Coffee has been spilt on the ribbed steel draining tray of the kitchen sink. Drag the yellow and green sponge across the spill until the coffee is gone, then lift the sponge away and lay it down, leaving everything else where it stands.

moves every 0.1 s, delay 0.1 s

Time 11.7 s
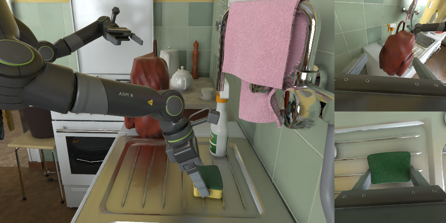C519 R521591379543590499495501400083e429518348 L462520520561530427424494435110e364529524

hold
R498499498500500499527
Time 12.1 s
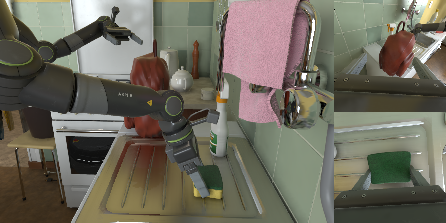C519 R521591379543590499496501400083e429518348 L462520519561530427424494435110e364529524

hold
hold
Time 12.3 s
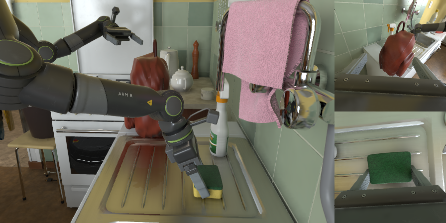C519 R521591379544590499496501400096e429518348 L462520519561530427424494435110e364529524

hold
hold
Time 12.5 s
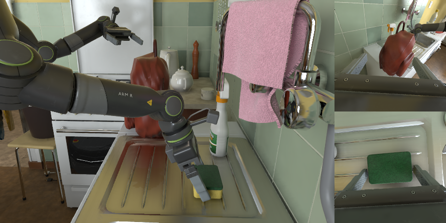C519 R521591379544590499496501400110e429518348 L462520519561530427424494435110e364529524

R493495498
R487488498
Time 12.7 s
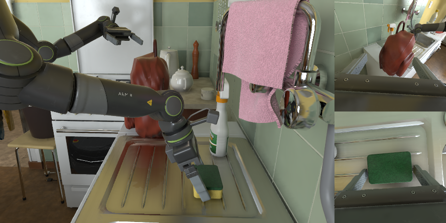C519 R521590380543590499496501400110e429518348 L462520519561530427424494435110e364529524

R478477497499501499500
R470468497
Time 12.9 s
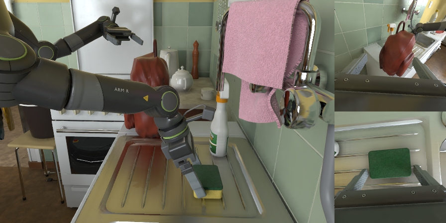C519 R517587380543590499495501400110e428516345 L462520519561530427424494435110e364529524

R468463497
R471463496
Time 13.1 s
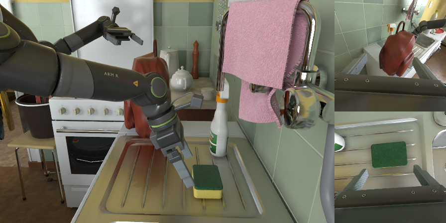C519 R510580380544590498495500400110e426509339 L462520519561530426424494435110e364529524

R478471495
R486481495
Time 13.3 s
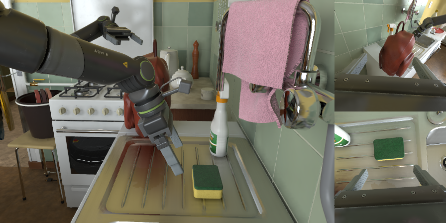C519 R505573380544590498495500400110e426498333 L462520519561530427424495435110e364529524

R493489495
hold
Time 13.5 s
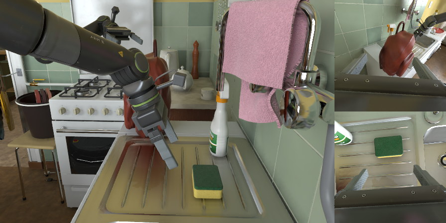C519 R502570380543590498495500400110e427490331 L462520519561530427424495435110e364529524

hold
R498498496
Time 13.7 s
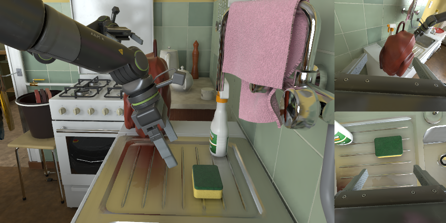C519 R502569380543590498495501400110e427488330 L462520520561530427424495435110e364529524

hold
hold
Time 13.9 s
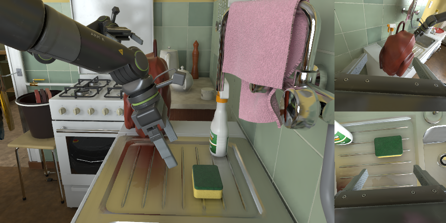C519 R502570380543590498495501400110e427488330 L462520519561530427424494435110e364529524

hold
hold
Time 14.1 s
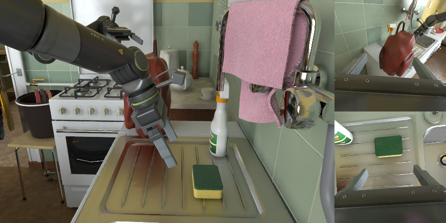C519 R502569380543590498495500400110e427488330 L462520519561530427424494435110e364529524

hold
hold
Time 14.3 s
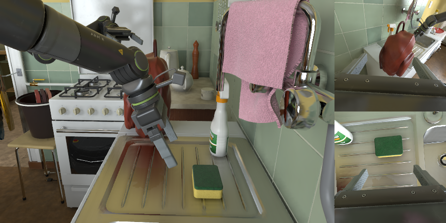C519 R502570380543590498495500400110e427488330 L462520519561530427424494435110e364529524

hold
hold
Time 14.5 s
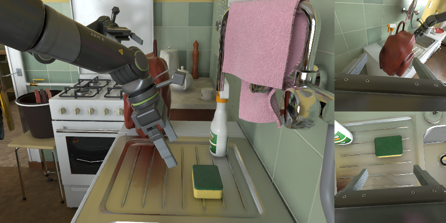C519 R502570380543590498495500400110e427488330 L462520519561530427424494435110e364529524

hold
hold
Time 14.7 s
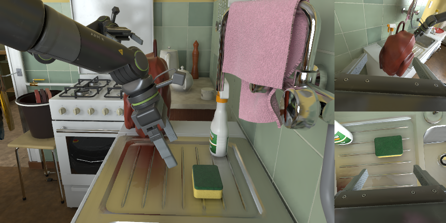C519 R502570380543590498495500400110e427488330 L462520519561530427424494435110e364529524

hold
hold
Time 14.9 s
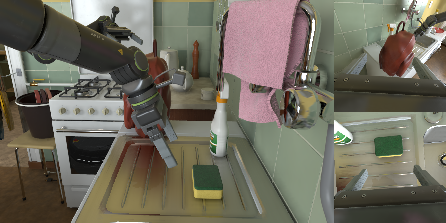C519 R502570380543590498495500400110e427488330 L462520519561530427424494435110e364529524

done
